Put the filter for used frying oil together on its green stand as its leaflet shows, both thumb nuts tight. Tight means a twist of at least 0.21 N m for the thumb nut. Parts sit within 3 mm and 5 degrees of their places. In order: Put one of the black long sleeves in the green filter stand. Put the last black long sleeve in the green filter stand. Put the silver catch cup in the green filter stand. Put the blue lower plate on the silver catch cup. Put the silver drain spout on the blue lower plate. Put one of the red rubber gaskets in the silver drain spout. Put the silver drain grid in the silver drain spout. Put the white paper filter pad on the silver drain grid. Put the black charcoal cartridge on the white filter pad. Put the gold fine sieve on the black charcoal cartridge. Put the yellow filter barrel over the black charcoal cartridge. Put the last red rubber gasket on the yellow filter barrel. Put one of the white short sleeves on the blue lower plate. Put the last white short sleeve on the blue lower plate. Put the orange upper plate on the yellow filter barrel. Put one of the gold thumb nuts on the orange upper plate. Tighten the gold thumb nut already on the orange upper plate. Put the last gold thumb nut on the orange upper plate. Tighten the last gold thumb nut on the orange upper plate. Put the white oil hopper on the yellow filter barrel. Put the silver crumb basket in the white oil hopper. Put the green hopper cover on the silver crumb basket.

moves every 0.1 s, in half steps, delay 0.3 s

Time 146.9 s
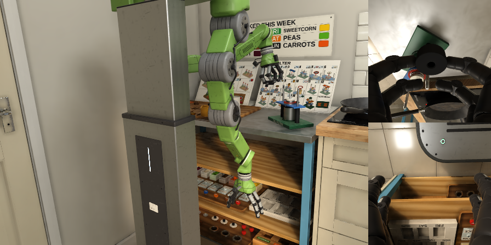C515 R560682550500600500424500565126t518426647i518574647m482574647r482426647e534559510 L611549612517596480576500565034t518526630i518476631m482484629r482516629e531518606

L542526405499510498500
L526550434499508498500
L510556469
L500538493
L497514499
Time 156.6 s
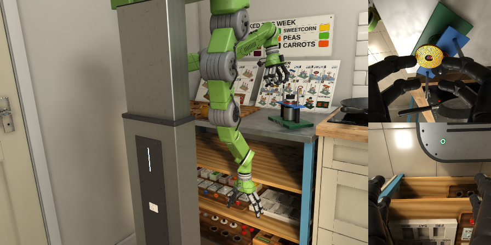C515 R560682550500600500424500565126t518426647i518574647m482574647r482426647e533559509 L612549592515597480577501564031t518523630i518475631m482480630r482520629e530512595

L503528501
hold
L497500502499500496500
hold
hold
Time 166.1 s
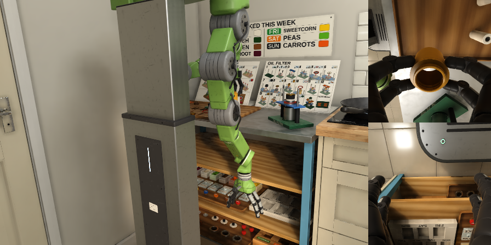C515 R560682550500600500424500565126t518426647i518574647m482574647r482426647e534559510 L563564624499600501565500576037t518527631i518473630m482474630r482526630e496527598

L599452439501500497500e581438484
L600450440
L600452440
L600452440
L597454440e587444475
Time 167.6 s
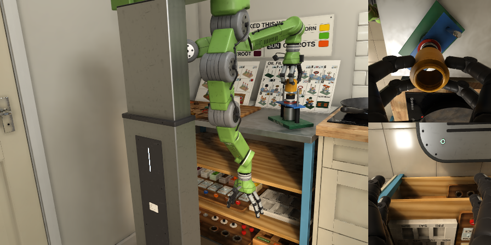C515 R560682550500600500424500565126t518426647i518574647m482574647r482426647e533560509 L622549589499600501565500576037t518527631i518474630m482474630r482526630e546497588

L497518499
L496522501
L496536501
L497546499
L497544499
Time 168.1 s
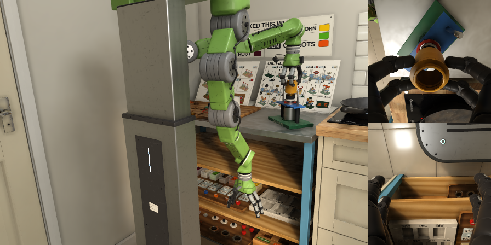C515 R560682550500600500424500565126t518426647i518574647m482574647r482426647e533560509 L622551589500600501565499576037t518527631i518474630m482474630r482526630e546499587

L497530499501500497500
L497514499
L496504501
hold
hold
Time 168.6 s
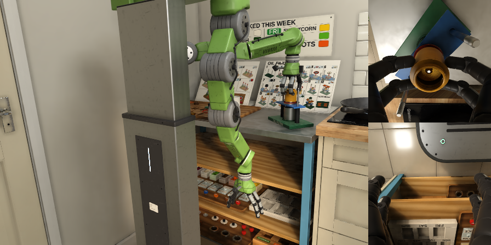C515 R560682550500600500424500565126t518426647i518574647m482574647r482426647e533560509 L622561589500600501565499576037t518527631i518473630m482474630r482526630e545505587

Lt500494497i500508497m500508497r500493497
Lt500498499i500503499m500503499r500497499
Lt500501500i500499500m500499500r500501500
Lt500502500
Lt500503500i500498500m500498500r500502500
Lt500503500i500497500m500497500r500503500
Lt500504502i500495502m500494502r500506502
Lm500495502
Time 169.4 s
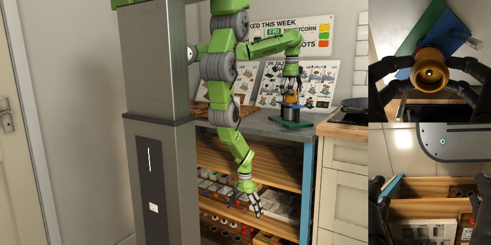C515 R560682550500600500424500565126t518426647i518574647m482574647r482426647e533560509 L622562589501600501565499576040t519528631i518472630m482473630r482527630e545506587

L497492499t500502501i500497501r500503501
L497466499r500501500
L494434502
L477412516500494500500
L452418537500486500500t500498499i500502499m500502499r500498499
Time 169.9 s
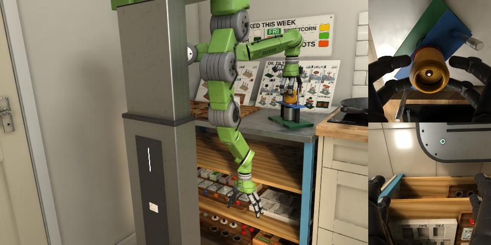C515 R560682550500600500424500565126t518426647i518574647m482574647r482426647e533560509 L622562589501600501565499576049t519533632i518468632m482468632r482532632e545506587

L426460559497474499500t500497499i500504499m500504499r500497499
L409508576496466498500t500498499i500502499m500502499r500499499
L401540583497462499500i500503499m500503499r500497499e416564537
L401546583499462498500i500499500m500499500r500500499e416564532
Re502496503 L404550579499464498500i500499500m500499500e417560527
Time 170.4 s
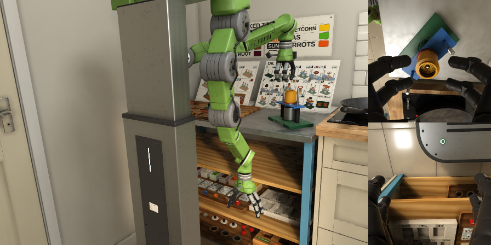C515 R560682550500600500424500565126t518426647i518574647m482574647r482426647e533560509 L614545595502600501557498582047t519531631i518468631m482469631r482531631e538501591

L403550577499464498500r500501500e417554524
L403550577500464500500e420548520
L402550580500464500500e423546518
Re502496503 L403548582499464498500e425542514
L402550580499464498500e427542510
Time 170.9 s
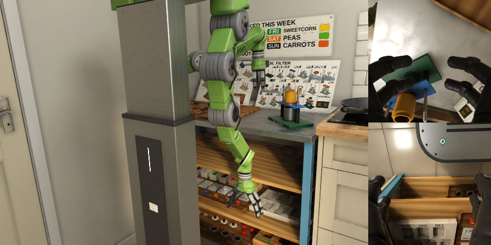C515 R560682550500600500424500565126t518426647i518574647m482574647r482426647e533559510 L590556616506600501527498596045t519531631i518469631m482469631r482530630e515518598

Re501498502 L404548579501464497500e431542505
L404550579502464499500
L405546578502464499500
L405548578502464499500
L405548578502464496500
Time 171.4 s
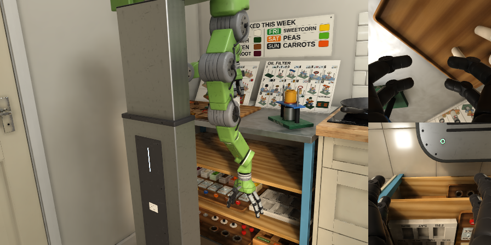C515 R560682551500600500424500565126t518426647i518574647m482574647r482426647e533559510 L568568635508600502499498600046t519531631i518469631m482469631r482531630e495530601

L407548577502466496500
L418542567503470498500
L430534554504474499500
L449524539503480501500
L469516526503488501500
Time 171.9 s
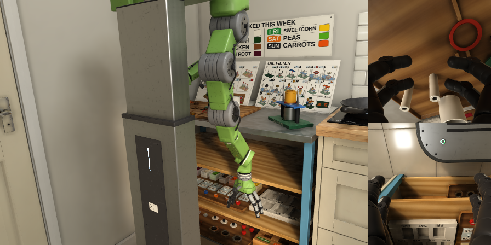C515 R560682550500600500424500565126t518426647i518574647m482574647r482426647e533559510 L541581657511599506464499593046t519531631i518469631m482469631r482531630e482538601

L486508512
hold
hold
hold
L499512498505498497500
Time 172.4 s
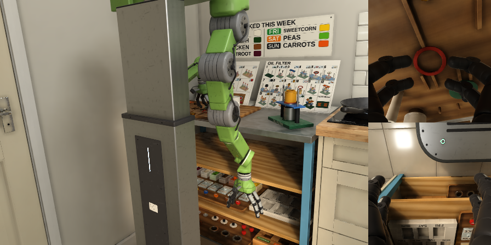C515 R560682550500600500424500565126t518426647i518574647m482574647r482426647e533559510 L530588667510599509451497587046t519531631i518469631m482469631r482531630e478541602

L499524498509498496500
L498530497
L499524498
L499516498
L500506500
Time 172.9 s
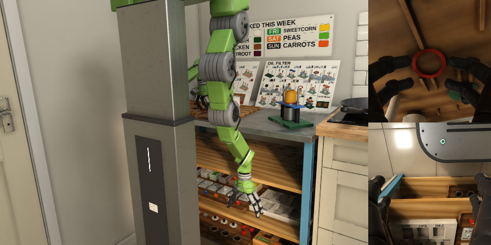C515 R560682550500600500424500565126t518426647i518574647m482574647r482426647e533559510 L530589667511599511450496586046t519531631i518469631m482469631r482531630e477543600

hold
hold
Lt500496500i500502502m500503500r500497500
Lt500495500i500504501m500505500r500495500
hold
Lt500501500i500500501m500501500r500499500
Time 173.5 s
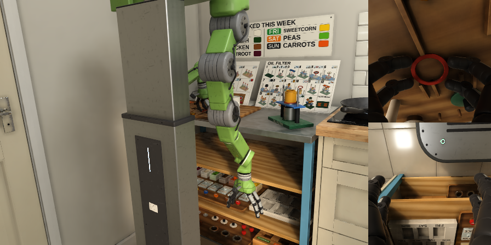C515 R560682550500600500424500565126t518426647i518574647m482574647r482426647e533559510 L530593667511598513450495586045t519530631i518469629m482469631r482531630e476544599

Lt500500499i500501500m500502499r500499499
hold
Li500501501m500502499r500498500
Lt500499500i500501501r500498500
hold
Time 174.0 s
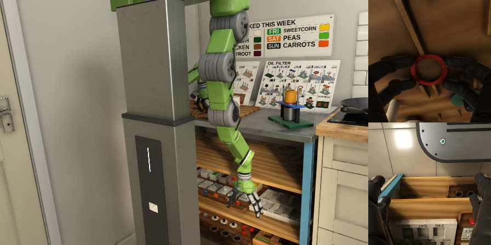C515 R560682550500600500424500565126t518426647i518574647m482574647r482426647e533559510 L530593667511599513450495586039t519527630i518472629m482473631r482527630e476544599

Lt500499500i500502501m500502500
L497492499t500499500
L501480497r500499500
L512452489t500498500r500498500
L528430474498496501500i500501500m500502500
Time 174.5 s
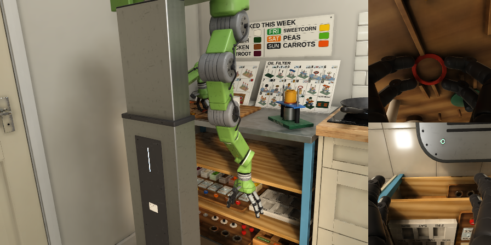C515 R560682550500600500424500565126t518426647i518574647m482574647r482426647e533559510 L530593667511598513450494586037t519526630i518473629m482474630r482526630e476544599

L553428453497492502500
L575438433495490503500i500502500e533464507
L587444422493488504500i500501500e544470509
L587446422493488504500e553474510
L589446424493488504500e560470510
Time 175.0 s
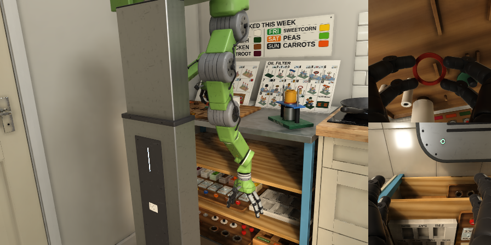C515 R560682550500600500424500565126t518426647i518574647m482574647r482426647e533559510 L538580660510599512447495584035t519525630i518474630m482476630r482524630e479539600

Re498502497 L589446424492488503500m500499500e564462505
L589446421492488503500e565456504
L586448420492488503500
L587444422492488503500r500501500
L587446422492488503500
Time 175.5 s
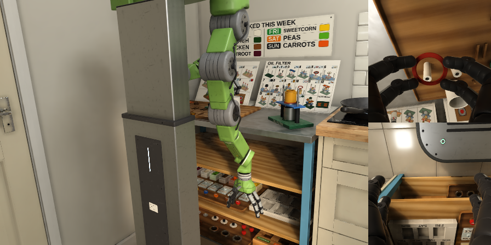C515 R560682550500600500424500565126t518426647i518574647m482574647r482426647e534559510 L561566641505600508438497578034t519524630i518474630m482476630r482524630e492531601

L587446422493488500500
L586452420493488500500
L586458420493488500500
L591466420493488500500i500499500e579454481
L592476419493488500500e585468479
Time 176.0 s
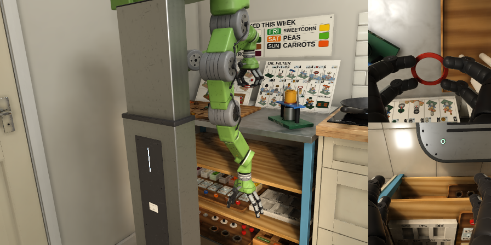C515 R560682550500600500424500565126t518426647i518574647m482574647r482426647e534559510 L584553621501600503430499571034t519524630i518474630m482476630r482524630e510515600

L594486418493488500500e584470475
L594494418494488499500e582464472
L589500421493488497500e576460470
Re499500498 L568518440495490496500e557480477
Re500498500 L542532462495494496500e534502487
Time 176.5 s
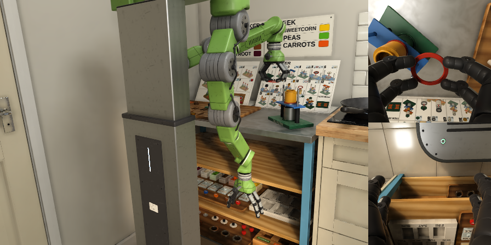C515 R560682550500600500424500565126t518426647i518574647m482574647r482426647e533559510 L608546599498600497422500563034t519524630i518474630m482475631r482525630e532502594

L519528482
hold
L499502503
hold
hold
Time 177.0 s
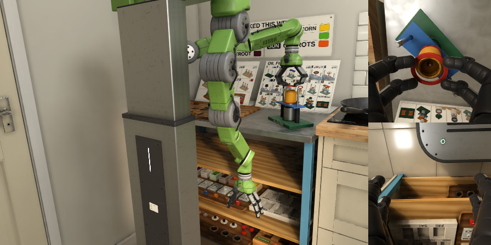C515 R560682550500600500424500565126t518426647i518574647m482574647r482426647e533559509 L621551587498600493419502558034t519524630i518474630m482475630r482525630e545496589

hold
hold
hold
L494498502
hold
hold
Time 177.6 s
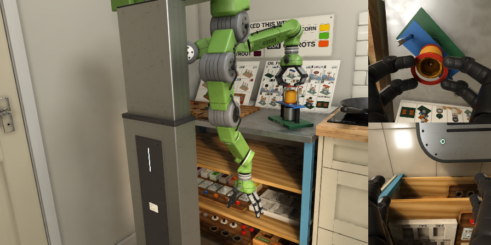C515 R560682550500600500424500565126t518426647i518574647m482574647r482426647e533559509 L621551588499600493419503558034t519524630i518474630m482475630r482525630e545497589

hold
L499506503497500499500
L502514506494500499500
L499516506494498499500
L498512501
L497510499
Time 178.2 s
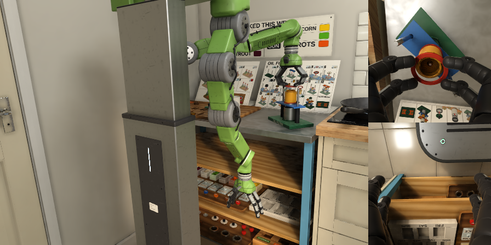C515 R560682550500600500424500565126t518426647i518574647m482574647r482426647e533559509 L621552588499600492419504558034t519524630i518474630m482475630r482525630e545498590

L497508499
L494508499
L494506499
hold
L497500499
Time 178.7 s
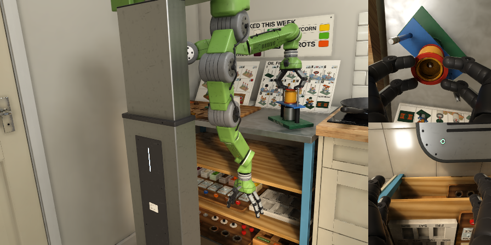C515 R560682550500600500424500565126t518426647i518574647m482574647r482426647e533559509 L622555589499599490418505557034t519524630i518474630m482475630r482525630e545500591

hold
hold
hold
hold
Lt500501500
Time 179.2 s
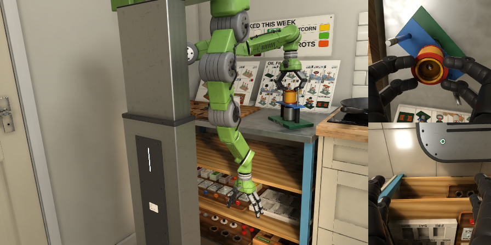C515 R560682550500600500424500565126t518426647i518574647m482574647r482426647e533559509 L622556589500600490418505557035t519524630i518474630m482476630r482525630e545501591

Lt500503500i500498500m500497500r500503500
Lt500506501i500496501m500494501r500505501
Lt500506501m500494500r500506500
Lt500505501i500497500r500505500
Lt500504500m500498500r500504500
Li500499500
hold
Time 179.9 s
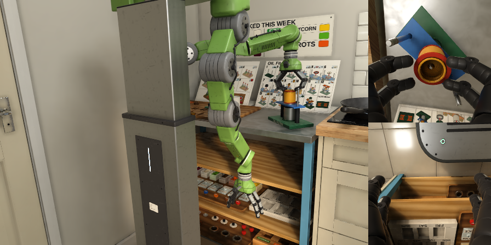C515 R560682550500600500424500565126t518426647i518574647m482574647r482426647e533559509 L622556588500600490418505557043t519529631i518470631m482470631r482529630e545500591

L496484501
L495460503t500501500
L480446521503502498500
L457450548508502494500t500499500r500499500
L435468575514502493500t500494500i500505500m500505500r500494500
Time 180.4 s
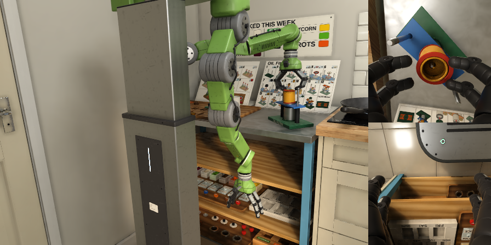C515 R560682550500600500424500565126t518426647i518574647m482574647r482426647e533559509 L622555589500600490418505557047t519532631i518469631m482469631r482532630e545500591

L424486592518502491500t500490500r500490500
L420504597518502491500t500493500i500505500m500505500r500495500
L421516598519502492500t500496500i500505500m500505500r500495500
L421526598519502492500i500504500m500504500r500497500
L424536594519502492500t500499500i500503500
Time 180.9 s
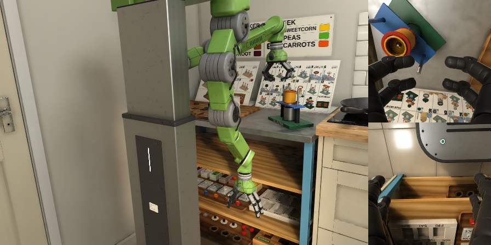C515 R560682550500600500424500565126t518426647i518574647m482574647r482426647e533559509 L609546605507600500420505559036t519525631i518473631m482473631r482526630e533504595

L424540592518504491500t500502499i500502499m500502499
L424542592519504489500t500499498i500506498m500506498r500495498
L424544592519502489500t500500499i500501500m500501500r500499500
L424546592518500491500t500497500i500504499m500504499r500496499
L424544592518502491500t500499501i500498501m500498501r500502501
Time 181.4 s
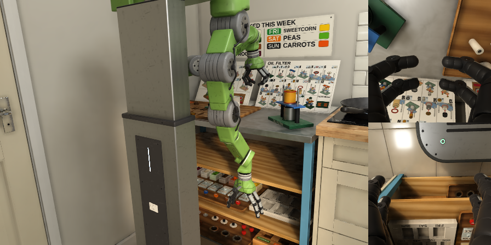C515 R560682550500600500424500565126t518426647i518574647m482574647r482426647e533559509 L590554630517597515422504562030t519524630i518478630m482478630r482522630e514521600

L426544591519502489500i500498501m500498501
L428542587519502489500m500497501
L432540582517502489500
L443534569513502491500
L459524549511500495500
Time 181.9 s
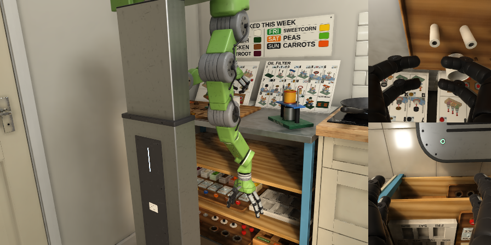C515 R560682550500600500424500565126t518426647i518574647m482574647r482426647e533560509 L573564652526592528423502564026t519522630i518480630m482480630r482520630e495539602

L477512527508500497500
L491504511
hold
L499500498
hold
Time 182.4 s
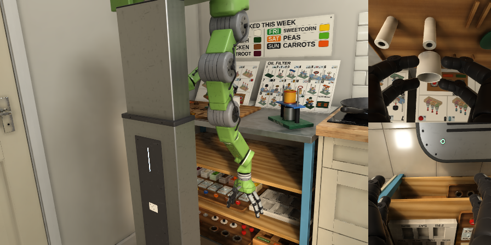C515 R560682550500600500424500565126t518426647i518574647m482574647r482426647e533560509 L561572668532587538424500565027t519522630i518478631m482478630r482521630e485547601

hold
hold
L499498496
hold
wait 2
L501518497
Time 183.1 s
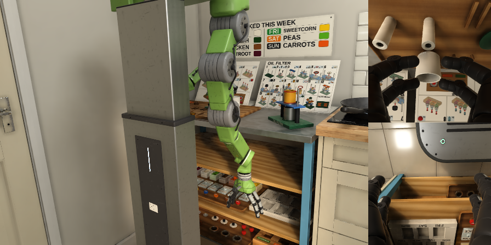C515 R560682550500600500424500565126t518426647i518574647m482574647r482426647e533560509 L561572668532587538424500565028t519522630i518478631m482478630r482521630e485547601

L501536497
L498544497
L498536497
L499520498
hold
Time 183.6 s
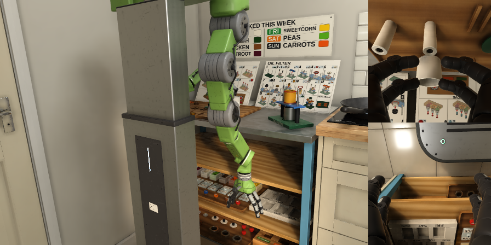C515 R560682550500600500424500565126t518426647i518574647m482574647r482426647e533560509 L561575668532587538424500565028t519522630i518478631m482478630r482521630e484548600

hold
Lt500496500i500503500m500503500r500498500
Lt500494500i500505500m500505500r500495500
Li500505500
Lt500497500i500505500m500505500r500495500
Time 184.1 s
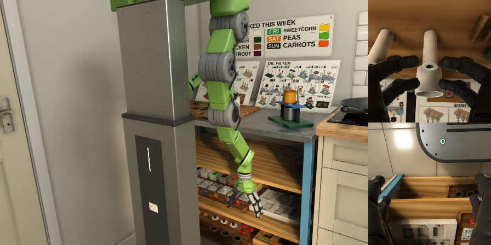C515 R560682550500600500424500565126t518426647i518574647m482574647r482426647e533560509 L561581667532587538424500565027t519522630i518478631m482478630r482521630e483550599

Lt500501500i500505500m500505500r500495500
Lt500503500i500500499m500505500r500495500
Li500499499m500505500r500495500
Lt500498499i500503499m500501499r500499499
Lt500494498i500508497m500504497r500496497
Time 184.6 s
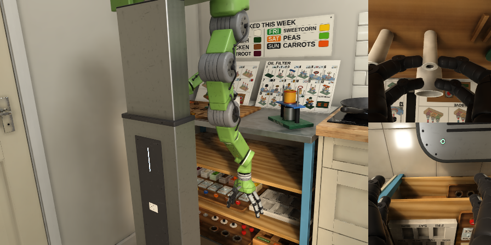C515 R560682550500600500424500565126t518426647i518574647m482574647r482426647e533560509 L561580667532587538424500565018t519518631i518484631m482485631r482515630e483550599

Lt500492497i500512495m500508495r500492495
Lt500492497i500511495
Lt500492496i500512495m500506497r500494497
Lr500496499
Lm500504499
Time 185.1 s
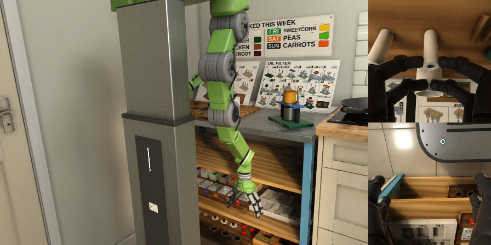C515 R560682550500600500424500565126t518426647i518574647m482574647r482426647e533560509 L561580667532587538424500565015t519517630i518486630m482493627r482507627e483550599

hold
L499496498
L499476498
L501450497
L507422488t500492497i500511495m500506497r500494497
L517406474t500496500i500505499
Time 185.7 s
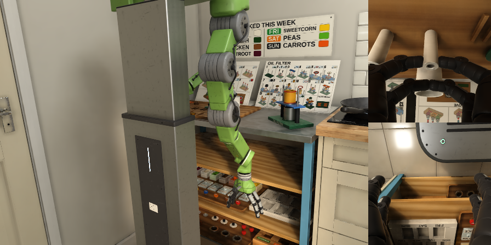C515 R560682550500600500424500565126t518426647i518574647m482574647r482426647e533560509 L561580667532587538424500565014t519516630i518486630m482494628r482506628e483550599

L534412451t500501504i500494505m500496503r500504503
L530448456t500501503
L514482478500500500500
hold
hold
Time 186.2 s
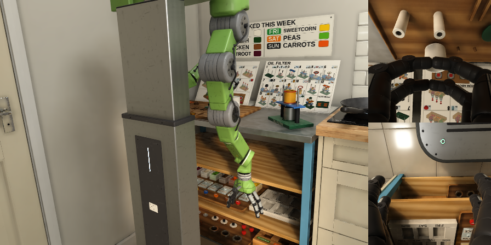C515 R560682550500600500424500565126t518426647i518574647m482574647r482426647e533560509 L565562662532587538424500565000t519509629i518496628m482494628r482506628e488543601

L483520521495512503500t500501500i500498500m500499500r500501500
L472542541491524508500t500507500i500493500m500493500r500507500
L472558541491526508500t500512500i500488500m500488500r500512500
L478560529493520507500
L487538513i500493500
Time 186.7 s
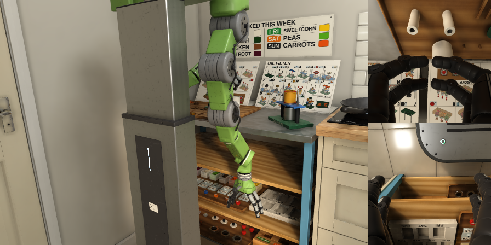C515 R560682550500600500424500565126t518426647i518574647m482574647r482426647e533559509 L567560660532587538424500566003t519510630i518491631m482490630r482510630e489542601

hold
hold
hold
L501518497
L501538497
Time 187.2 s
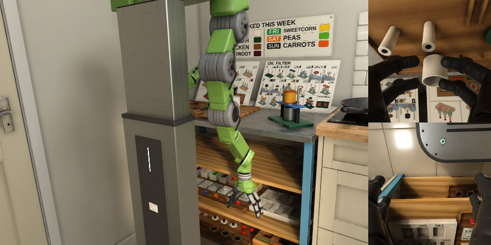C515 R560682551500600500424500565126t518426647i518574647m482574647r482426647e533560509 L562572668533591527436500577027t519522630i518479631m482479631r482521630e487544604

L501544497
L499536498
L499520498
hold
hold
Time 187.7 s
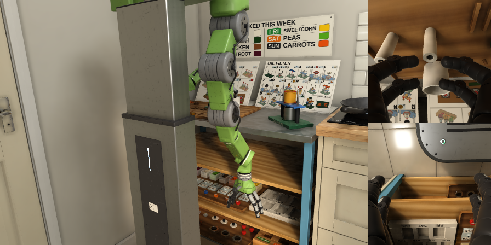C515 R560682550500600500424500565126t518426647i518574647m482574647r482426647e533560509 L562578667532591527436500577028t519522630i518478631m482478631r482522630e486547603

Lt500496500i500503500m500503500r500497500
Lt500493500i500505500m500505500r500495500
Lt500494500i500505500m500505500
Li500505500m500505500r500495500
Lt500498500i500505500m500505500r500495500
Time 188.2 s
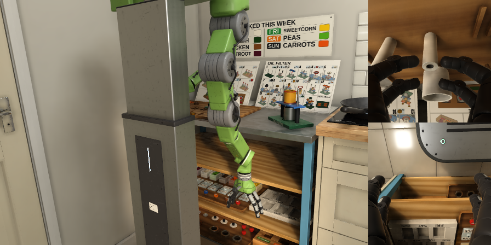C515 R560682550500600500424500565126t518426647i518574647m482574647r482426647e533560509 L562581667532591527436500577025t519520630i518479631m482479631r482521630e486548603

Lt500503500i500500499m500505500r500495500
Li500499499m500505500r500495500
Lt500499499i500503498m500501499r500499499
Lt500495498i500508497m500504497r500496497
Lt500492497i500512495m500508495r500492495
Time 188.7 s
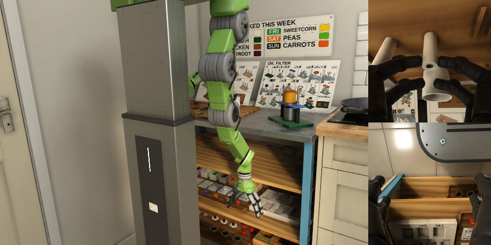C515 R560682550500600500424500565126t518426647i518574647m482574647r482426647e533560509 L562581667532591527436500577018t519517631i518483631m482487631r482513631e486548603

Lt500493497i500511495
Lt500492496i500511495m500506497r500494497
Lt500492497r500496499
hold
Li500512495
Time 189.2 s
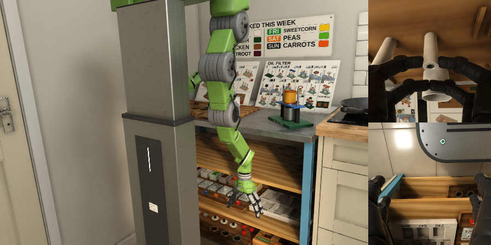C515 R560682550500600500424500565126t518426647i518574647m482574647r482426647e533560509 L562581667532591527436500577014t519516630i518486630m482493627r482507627e485548603

L499494498
L499476498
L499454498
L505428489
L513412477500504500500
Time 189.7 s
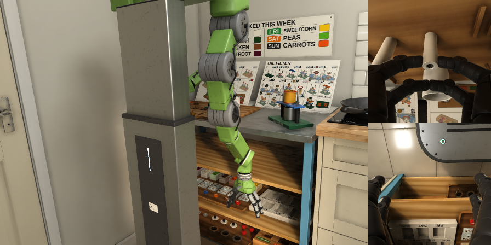C515 R560682550500600500424500565126t518426647i518574647m482574647r482426647e533560509 L562580667532591527436500577013t519515631i518486631m482493627r482506627e486547603

L529412454500516500500
L545422431500530500500
L557442413498538501500
L564458404498540501500
L569466401498540501500
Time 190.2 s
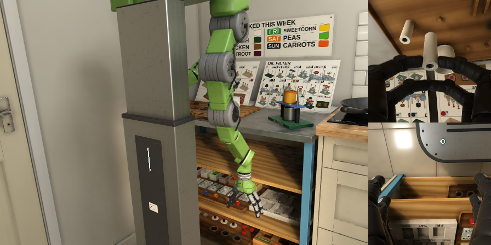C515 R560682550500600500424500565126t518426647i518574647m482574647r482426647e533560509 L566561660535590525442500581013t519515631i518486631m482493627r482506627e489541604

L567468399498540501500
L567468399499538498500
L566468401499538498500
L566468401497538499500
L567468402498540501500
